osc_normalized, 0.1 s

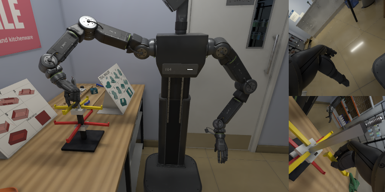R 412 -497 1049, 25 -5 -97, -5 100 -6, 8, tips 13 28 105, 18 48 105, 3 47 105, -8 34 56, -18 33 50. L 171 268 587, 0 0 -100, -100 0 0, 81, tips 13 10 103, 18 -89 104, 3 -90 105, -11 -90 102, -24 -88 86. Base. Camera 1075 -107 1386, -91 -9 -39, -9 100 -2

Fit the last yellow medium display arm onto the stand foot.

[-0.003, -0.003, 0.001, 0.000, 0.000, 0.000, 1.00, 0.000, 0.000, 0.000, 0.000, 0.000, 0.000, 0.000, 0.000, 0.000, 0.000, 0.000, 0.000, 0.000, 0.000, 0.000, 0.000, 0.000, 0.000, 0.000, 0.000, 0.000, -1.00, 0.000, 0.000, 0.000, 0.000, 0.000, 0.000, 0.000, 0.000, 0.000, 0.000, 0.000, 0.000, 0.000, 0.000, 0.000, 0.000, 0.000, 0.000]
